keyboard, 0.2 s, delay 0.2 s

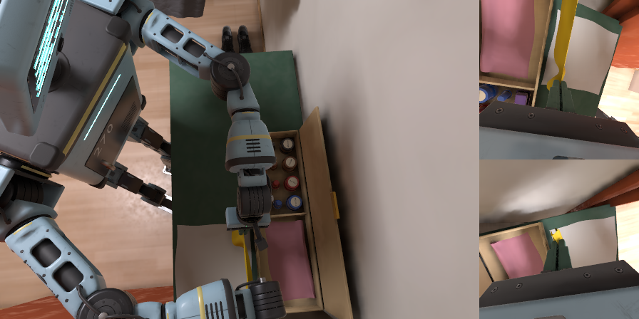R 31 881 -164, -13 97 -21, -99 -14 -8, 2. L 11 883 31, -11 95 -30, -99 -13 -8, 2. Base. Camera 1039, 0 96 27, 100 0 0

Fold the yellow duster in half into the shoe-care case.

R> x2 L> x2
